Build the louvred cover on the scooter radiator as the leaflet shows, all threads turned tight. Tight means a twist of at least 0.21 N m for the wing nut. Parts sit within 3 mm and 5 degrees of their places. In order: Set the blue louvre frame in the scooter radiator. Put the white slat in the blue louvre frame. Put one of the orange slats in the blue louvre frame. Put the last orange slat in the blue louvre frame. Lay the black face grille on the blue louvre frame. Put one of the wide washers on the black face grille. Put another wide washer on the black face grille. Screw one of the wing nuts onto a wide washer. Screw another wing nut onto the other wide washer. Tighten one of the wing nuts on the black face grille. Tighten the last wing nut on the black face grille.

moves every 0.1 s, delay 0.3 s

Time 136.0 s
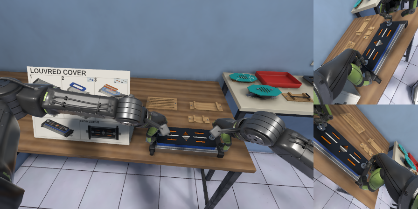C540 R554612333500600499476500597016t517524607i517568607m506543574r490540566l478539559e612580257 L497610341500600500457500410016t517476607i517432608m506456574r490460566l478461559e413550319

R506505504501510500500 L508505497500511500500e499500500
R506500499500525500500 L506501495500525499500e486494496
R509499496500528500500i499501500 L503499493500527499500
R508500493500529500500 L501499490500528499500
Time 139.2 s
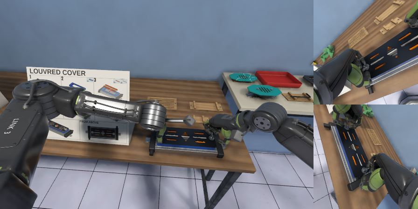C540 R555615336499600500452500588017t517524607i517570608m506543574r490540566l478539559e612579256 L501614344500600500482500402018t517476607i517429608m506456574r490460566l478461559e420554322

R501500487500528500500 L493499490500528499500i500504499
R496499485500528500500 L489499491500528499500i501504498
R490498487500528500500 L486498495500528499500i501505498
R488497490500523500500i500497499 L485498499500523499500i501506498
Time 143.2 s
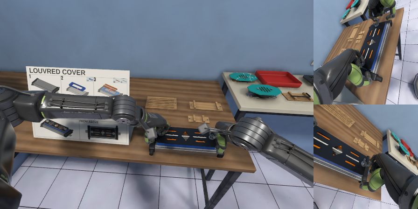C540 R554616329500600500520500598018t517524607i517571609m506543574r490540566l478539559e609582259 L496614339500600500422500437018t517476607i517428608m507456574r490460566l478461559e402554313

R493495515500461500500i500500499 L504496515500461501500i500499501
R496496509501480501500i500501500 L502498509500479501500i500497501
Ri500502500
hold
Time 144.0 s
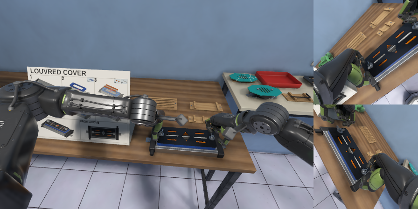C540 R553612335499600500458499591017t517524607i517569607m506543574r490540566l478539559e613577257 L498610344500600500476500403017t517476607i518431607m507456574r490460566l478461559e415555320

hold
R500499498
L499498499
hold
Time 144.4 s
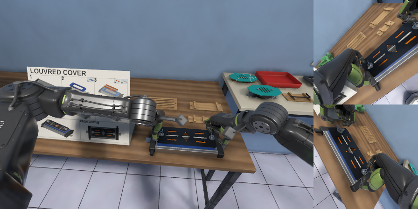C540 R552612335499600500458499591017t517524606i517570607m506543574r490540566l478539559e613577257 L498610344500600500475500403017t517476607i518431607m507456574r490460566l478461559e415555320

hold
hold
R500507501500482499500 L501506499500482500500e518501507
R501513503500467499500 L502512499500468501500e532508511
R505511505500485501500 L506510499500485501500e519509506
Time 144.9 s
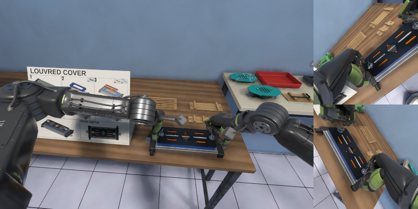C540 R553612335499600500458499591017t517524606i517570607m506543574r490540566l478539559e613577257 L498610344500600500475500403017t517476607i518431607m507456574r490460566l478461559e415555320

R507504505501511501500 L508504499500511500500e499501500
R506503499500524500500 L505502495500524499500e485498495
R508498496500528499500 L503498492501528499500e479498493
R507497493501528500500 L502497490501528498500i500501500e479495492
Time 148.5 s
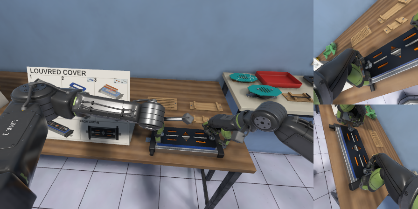C540 R553616336500600500436500577016t517524607i517569607m506543574r490540566l478539559e613575257 L499614344501600499501499400017t517476607i517431608m507456574r490460566l478461559e422557322

R508500492500529500500i499500500 L500498489500528498500e476495490
R505500489500529500500 L497499488500528499500e475495489
R501500486500529500500i500498500 L493499489500528499500i501504498e473495487
R495500485500528500500i500497500 L489499490500528499500i502507497e474495486
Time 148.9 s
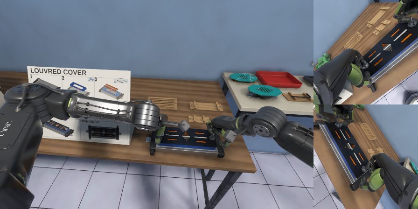C540 R556617335499600500469500595017t517524607i517571608m506543574r490540566l478539559e615576255 L501614342500600500464500407018t517476607i516428609m507456574r490460566l478461559e414556319

R489497487500528500500 L485499494500528499500i502510497e474494485
R489496491500517500500i500496499 L486497497500517500500i502513496e484494490
R496490497500491500500 L495491499500491500500i501511497
R502487504500468499500i501496499 L504488500499468501500i500507497
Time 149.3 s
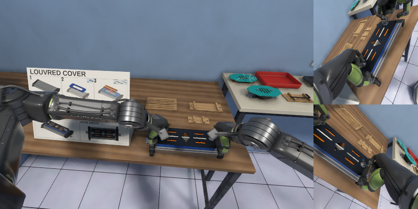C540 R555617330499600500512500599018t517524607i517572608m506543574r490540566l478539559e611580258 L497614339500600500428500430021t517476607i517424609m507456574r490460566l478461559e402554313

R500489512500456500500i501496499 L507491508499457501500i499501500
R495494516500456500500i500499499 L505495516500456502500i499496502
R495496512501473500500i500501500e501491504 L503498512500471501500i499495502
R497497504501491501500i500502500 L501499504e511496505
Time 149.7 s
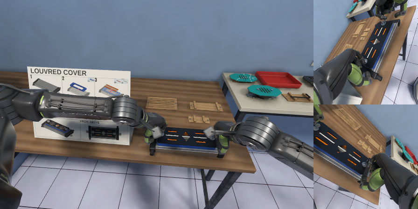C540 R554614331500600500490500600016t517524607i517568608m506543574r490540566l478539559e614576256 L497611339500600499444500417014t517476607i518436605m507456574r490460566l478461559e408554317

Le502497501
R499498498500500500500 L499498498
hold
R500501500500497500500 L500501500500497501500
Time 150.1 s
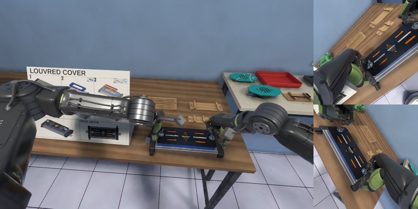C540 R552612334499600500458499591016t517524607i517569607m506543574r490540566l478539559e614574257 L497610343501600500476500403017t517476607i517431607m507456574r490460566l478461559e414553319

R500507501500483500500 L501508500500483501500
R501512502500469499500e499498503 L503514500500470501500
R504510504500484500500e499497503 L507511500500484500500
R506504505501510500500e501498499 L508505499500510500500
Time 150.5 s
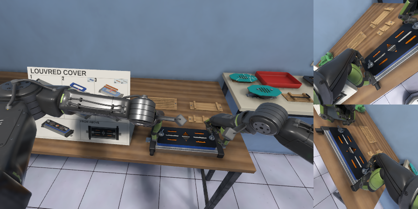C540 R552613335499600500453500588017t517524607i517569607m506543574r490540566l478539559e614574257 L498611344500600500481500402017t517476607i517431607m507456574r490460566l478461559e418555321

R506501501501524500500 L506500496500525499500
R507499497500528500500 L503498493501528499500
R508499493500529500500i499500500 L501498490501528499500e478496492
R507500490500529500500 L499498489500528499500e478492491
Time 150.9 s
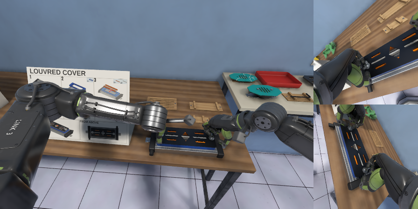C540 R554617336499600500446499584017t517524607i518569607m506543574r490540566l478539559e614573256 L500615343500600499489499401017t517476607i517431607m507456574r490460566l478461559e419557321

R503500487500528500500 L495498489500528499500
R498499485500528500500 L491499489500528499500i501506499
R492498486500528500500i500497500 L486499491500529499500
R488498488500526500500e484506517 L484499496500526499500i502512497
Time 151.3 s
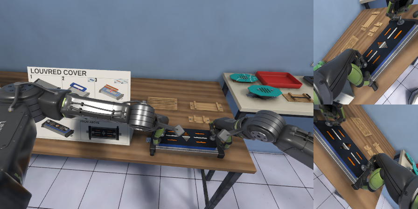C540 R557616333499600500485500599018t517524607i517571608m506543574r490540566l478539559e615575255 L500614341500600500450500414020t517476607i516425609m507456574r490460566l478461559e410554317

R492493494500504500500i500496499e496496506 L490494499500504500500i502512496e490502493
R500487501500476500500 L500488499499476501500e510507506
R502488508500460500500i500496499 L506489504499461501500e523506514
R496492514500455500500i500498499 L507493513500455501500i499499500e535503519
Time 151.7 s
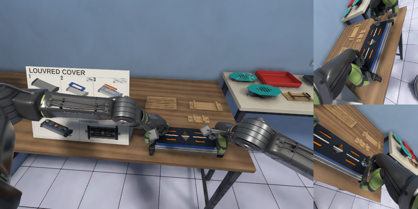C540 R553617329499600500521500598018t517524607i517571609m506543574r490540566l478539559e611577259 L495614339500600500422500438018t517476607i517430608m507456574r490460566l478461559e401554313

R494500515500455500500i500501500 L505501515500455501500i499496502e541503519
R496509510500457500500 L503510508500457502500i499495502
R501509507501470501500 L504510503501469501500
R504509504501496501500i500501500 L506510499500496501500
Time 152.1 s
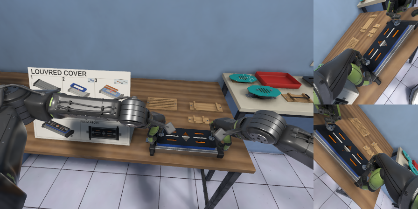C540 R553612333500600499464500593016t517524607i517567607m506543574r490540566l478539559e615571257 L497610342501600499469500405015t517476607i518435606m507456574r490460566l478461559e414555320

R506501502501518500500 L507503497500519500500
R506499498500527500500 L505499494500527499500
R508499496500529500500 L502498492501528499500
R508499492500528500500 L500499490501528499500e478495491
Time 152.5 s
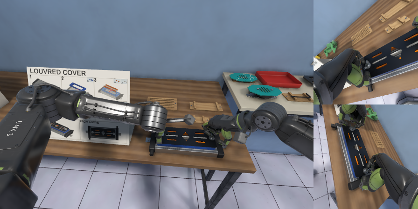C540 R553617336499600500442499581017t517524607i517569607m506543574r490540566l478539559e614573257 L500615344500600500494500400017t517476607i517431608m507456574r490460566l478461559e420558321

R506500488500528500500 L497499489500528499500e476494489
R501500486500529500500 L493498488500528499500i501504499e472494487
R494500485500528500500i500497500 L489499490500528499500i501507498e472493486
R489498487500528500500i500496500 L485500494499529499500i502511497
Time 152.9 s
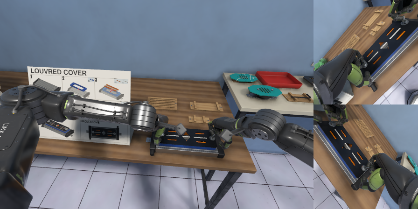C540 R556618334499600500479500598018t517524607i517572608m506543574r490540566l478539559e615574255 L500616341500600500454500411019t517476607i516426609m507456574r490460566l478461559e411557318

R489495491500517499500i500496499 L486497497499517500500i501513496
R496490497500491499500i500495499 L494491499500491500500i501511496
R502487504500468499500i500496498 L504488500500469501500i500507497
R500489511500458500500 L507491508500458502500i500502499
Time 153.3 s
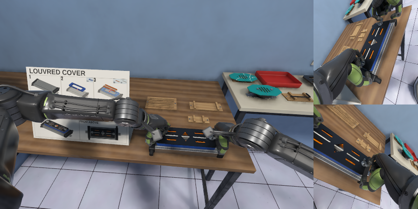C540 R554617329499600500520500598018t517524607i517571609m506543574r490540566l478539559e610578260 L496615339500600500422500437019t517476607i517427609m507456574r490460566l478461559e401554313

R495495516500455500500i500501500 L506496515500454502500i500497501e537500520
R496503514500456500500 L504504513500455501500i499495502
R498510508500459500500i500502501 L504511506500459501500
R501510504501482501500i500501500 L504511500500481501500
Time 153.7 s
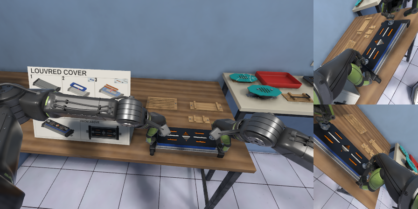C540 R553613332500600500474500597016t517524607i517567607m506543574r490540566l478539559e615573257 L497611341500600500459500409014t517476607i518436606m507456574r490460566l478461559e412554319

R503505502501514501500 L505505499500509500500
R504501499500531500500 L504501497500525500500e484497495
R503499498500536500500 L502500495501530499500e481493493
R505499496500537500500e497503503 L501499495501531499500e477495491
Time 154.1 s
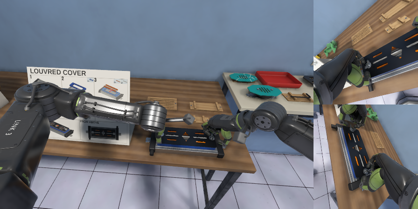C540 R553617336499600500440500580017t517524607i517569608m506543574r490540566l478539559e614573257 L499615343501600500498500400017t517476607i517431607m507456574r490460566l478461559e421558322

R505499494500537500500e494503506 L501498493500531499500e477497490
R504499492500538500500 L499498492500530499500e476496489
R501500489500537500500 L496499491500530499500e479496489
R500500490500526499500i499496499 L494499491500530499500i501504499e479494489
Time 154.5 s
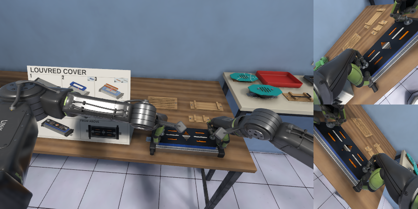C540 R555617335499600500488500599018t517524607i517571608m506543574r490540566l478539559e614574258 L500615343500600500456500410018t517476607i517428608m507456574r490460566l478461559e412555318

R500500493500512499500 L491499492500530499500i501507498
Ri500494499 L493499494500521499500i502510498
Ri500493498 L496500494499509500500i502513496
Ri500492498 L498500494499502500500i503515495
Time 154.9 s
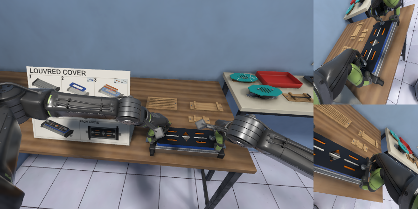C540 R554617332499600501531500595019t517524607i517573609m506543574r490540566l478539559e609577262 L498615340500600500421500439021t517476607i516423610m507456574r490460566l478461559e403553313

L498500494i503517494
Ri501492498 Li503518493
R502500494i501491498 L497500494i504520492
R501500492499502500500i501491497 L495500494i504521491
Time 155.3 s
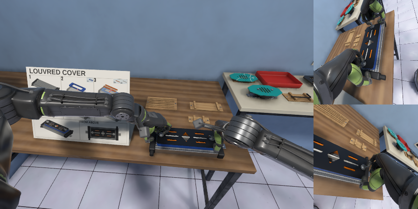C540 R554617332499600501532499595019t517524607i516573608m506543574r490540566l478539559e608577262 L497615340501600500413501450022t517476607i516422610m507456574r490460566l478461559e402552312

R500500491 L494500494i504521491
R499500491499503500500i501491497 L493500494i503522490
R499500492 L493500494i504523489
Ri501489496 Li504524488
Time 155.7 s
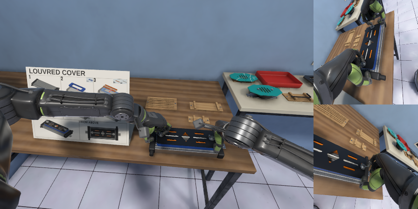C540 R553617331499600501534500594018t517524607i517572608m506543574r490540566l478539559e608577262 L496615340501600500413501450021t517476607i517423610m507456574r490460566l478461559e401552312

Li503522488
Li502522488
Ri501488495 Li502520488
L493500498500499501500
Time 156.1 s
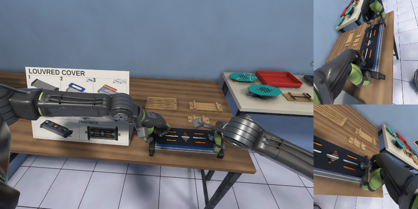C540 R553617331499600500536500593018t517524607i517572609m506543574r490540566l478539559e607578262 L496615339501600500413501450018t517476607i519428609m507456574r490460566l478461559e401552311

Ri502487495 L496499501i500505497
R499500499 L503500503i499499502
R500498502 L506499505i498496504
R500492501i502487495 L505494503i497492506
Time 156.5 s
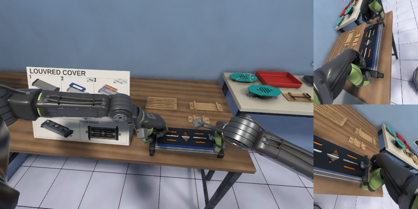C540 R554617331499600500536500593018t517524607i516573608m506543574r490540566l478539559e608578263 L495614339501600500413501451009t517476607i521447597m507456574r490460566l478461559e401552312

R499485499i501490495 L501486500i497488507
R499477496 L498478498i498489506
R502473495501498499500i500499499 L493473497501499499500i499491504
R509476494504493499500i498508504 L482471494504496494500i499495502
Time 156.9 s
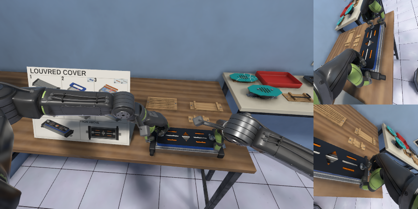C540 R554615333499600500536501593015t517524607i517566607m506543574r490540566l478539559e607576264 L497613341500600500413500450011t517476607i519442602m507456574r490460566l478461559e402551313

R513480492506487500500i498509504 L471472491507493490500
R516483489508482500500 L463476488509491487500
R518486488510479500500i500503501 L462481487510491487500
R520490487510478500500 L470487489508492489500
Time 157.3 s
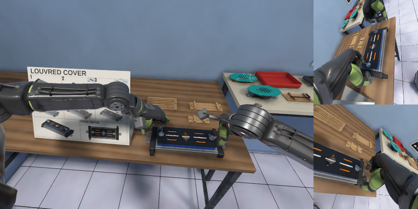C540 R557605331500600504529497596014t517524607i518565606m506543574r490540566l478539559e613572260 L492602339506600504416507447017t517476607i517431608m507456574r490460566l478461559e392549305

R522491487510477500500i500501500 L480491493505495493500
R522492488510478500500e521485449 L491495497502498497500
R521492489510480501500e515484454
R516493491508485501500
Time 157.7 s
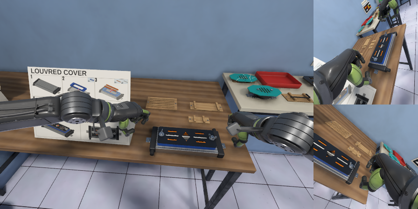C540 R565600327497598517498483598017t517524607i517569608m506543574r490540566l478539559e624569241 L478594336523596519426529439017t517476607i517430608m507456574r490460566l478461559e377552286

R511495494505490500500
R504497497502495500500
hold
hold
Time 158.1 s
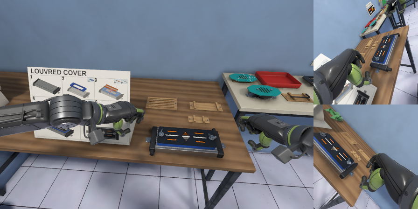C540 R572596323491595529473470592017t517524607i517570608m506543574r490540566l478539559e628564225 L477594335524595520427531439017t517476607i517430608m507456574r490460566l478461559e376552285

hold
hold
hold
R500499500
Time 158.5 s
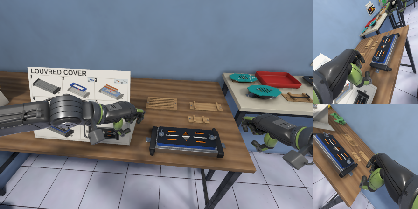C540 R573596323490595529471469590017t517524607i517570608m506543574r490540566l478539559e629564225 L477594335524595520427531439017t517476607i517430608m507456574r490460566l478461559e376552285

hold
hold
hold
hold
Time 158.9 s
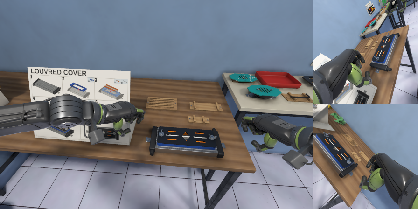C540 R573596323490595529471469591017t517524607i517570608m506543574r490540566l478539559e628564225 L477594335524595520427531439017t517476607i517430608m507456574r490460566l478461559e376552285

hold
hold
hold
hold
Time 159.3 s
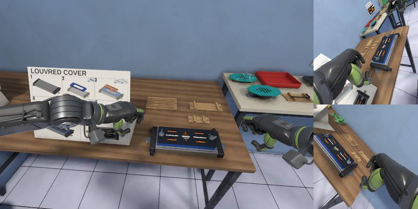C540 R573596323490595529471469591017t517524607i517570608m506543574r490540566l478539559e628564225 L477594335524595520427531439017t517476607i517430608m507456574r490460566l478461559e376552285

done
